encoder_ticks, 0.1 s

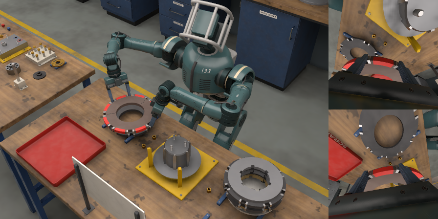R joints 95 72 -78 115 -73 86 -22, 412 -264 228, 12 32 -94, -92 39 1, 84. L joints 104 23 -88 107 -81 75 17, 412 -25 228, 13 -30 -94, 92 39 0, 84. Torso joints 357. Base. Camera 1350 903 1490, -54 -50 -68, -66 75 -3
3132,2865,1156,3353,1216,3030,1795,84,3232,2314,1042,3261,1124,2898,2243,84,357,0,0,2048

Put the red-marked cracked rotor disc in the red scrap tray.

3133,2868,1158,3359,1213,3028,1797,74,3235,2314,1042,3266,1120,2897,2247,74,358,4,-35,2048
